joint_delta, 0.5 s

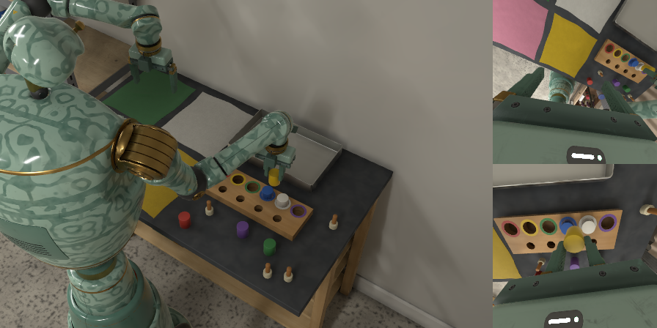R joints 27 -3 36 92 106 144 88, 406 -414 146, 0 0 -100, -7 -100 0, 35. L joints 109 4 -103 88 -100 95 -129, 410 -39 389, 0 0 -100, 0 -100 0, 110. Torso joints 492. Base. Camera -640 -722 1413, 62 24 -75, 36 -93 0

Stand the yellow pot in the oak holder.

R466414408498545410642482 L499500500501499499501500 T501 B500500500
